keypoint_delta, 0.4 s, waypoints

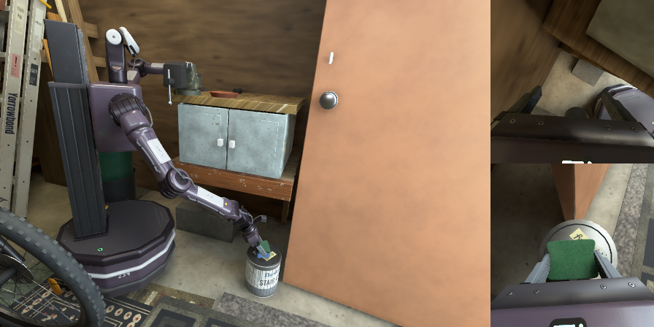R 132 756 917, 56 83 7, 13 0 -99, 75. L -310 235 1546, 16 99 2, 14 -1 -99, 110. Camera 982, 2 34 94, 100 -7 0

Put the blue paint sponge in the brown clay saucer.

R501501456501501495499501504 L500500500500500500500500500
